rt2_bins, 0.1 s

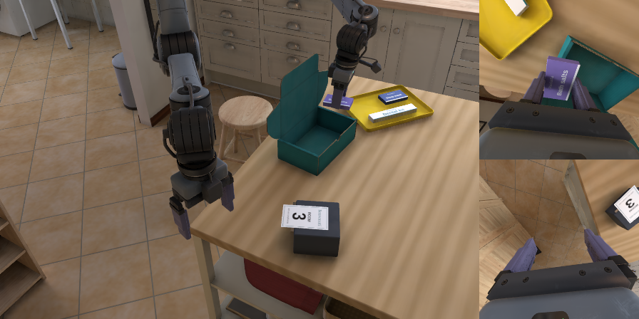R 439 -481 272, 0 0 -100, 0 100 0, 94. L 216 192 130, -8 -5 -100, 42 -91 1, 51. Base. Camera 952 -778 904, -61 46 -64, 65 76 -7

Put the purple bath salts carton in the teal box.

0 128 128 128 128 128 128 0 128 115 127 128 130 115 124 128 128 128
